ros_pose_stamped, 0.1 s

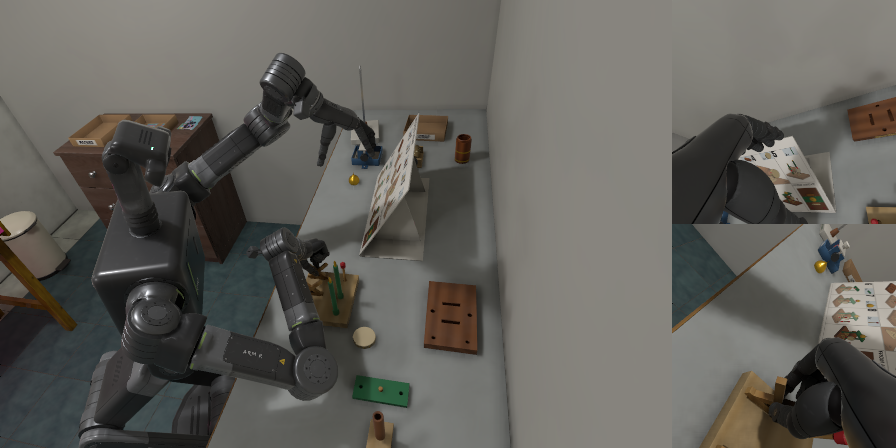R 384 54 54, 23 -12 -97, 42 91 -1, 0, tips 15 38 125, 16 57 126, 6 44 74, -10 40 66, -22 39 59. L 504 26 422, 0 0 -100, -100 0 0, 96, tips 15 12 123, 21 -106 124, 4 -106 125, -13 -107 122, -28 -104 102. Base. Camera 375 -771 925, 8 75 -66, 97 -20 -12
right_pose: {position: {x: 0.3842, y: 0.0539, z: 0.0538}, orientation: {x: 0.213, y: 0.968, z: -0.032, w: 0.126}}
right_gripper: {position: 0.0000}
right_thumb: {thumb_x: 0.0151, thumb_y: 0.0376, thumb_z: 0.1246}
right_index: {index_x: 0.0161, index_y: 0.0566, index_z: 0.1256}
right_middle: {middle_x: 0.0062, middle_y: 0.0437, middle_z: 0.0737}
right_ring: {ring_x: -0.0098, ring_y: 0.0401, ring_z: 0.0657}
right_little: {little_x: -0.0215, little_y: 0.0393, little_z: 0.0594}
left_pose: {position: {x: 0.5039, y: 0.0255, z: 0.4221}, orientation: {x: 0.707, y: -0.707, z: -0.002, w: 0.001}}
left_gripper: {position: 0.0960}
left_thumb: {thumb_x: 0.0150, thumb_y: 0.0120, thumb_z: 0.1231}
left_index: {index_x: 0.0211, index_y: -0.1056, index_z: 0.1242}
left_middle: {middle_x: 0.0040, middle_y: -0.1062, middle_z: 0.1253}
left_ring: {ring_x: -0.0126, ring_y: -0.1069, ring_z: 0.1215}
left_little: {little_x: -0.0282, little_y: -0.1044, little_z: 0.1022}
base: {forward: 0.0000, left: 0.0000, turn_left: 0.000}

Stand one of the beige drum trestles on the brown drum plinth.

right_pose: {position: {x: 0.3843, y: 0.0544, z: 0.0598}, orientation: {x: 0.213, y: 0.968, z: -0.032, w: 0.126}}
right_thumb: {thumb_x: 0.0160, thumb_y: 0.0494, thumb_z: 0.1201}
right_index: {index_x: 0.0182, index_y: 0.0449, index_z: 0.1211}
right_middle: {middle_x: 0.0062, middle_y: 0.0436, middle_z: 0.0711}
right_ring: {ring_x: -0.0098, ring_y: 0.0399, ring_z: 0.0631}
right_little: {little_x: -0.0204, little_y: 0.0393, little_z: 0.0568}
left_pose: {position: {x: 0.5040, y: 0.0254, z: 0.4221}, orientation: {x: 0.707, y: -0.707, z: -0.002, w: 0.000}}
base: {forward: 0.0000, left: -0.0001, turn_left: 0.000}
